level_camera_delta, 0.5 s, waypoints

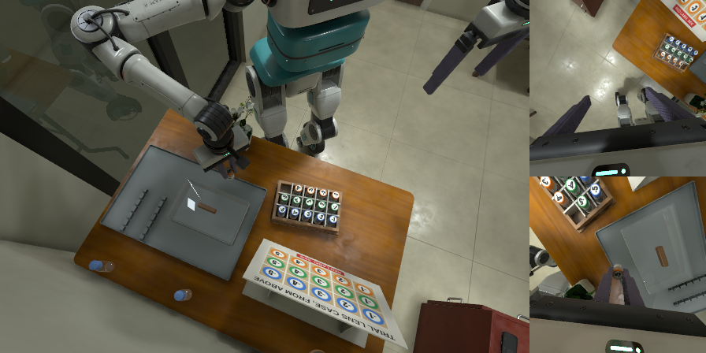R -99 734 309, 0 100 0, -83 0 -56, 22. L 424 472 423, 0 100 0, -93 0 -38, 128. Base. Camera 852, 1 93 37, 100 -1 0

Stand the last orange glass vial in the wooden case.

R664499476500500500488 L500500500500500500500 B500500500
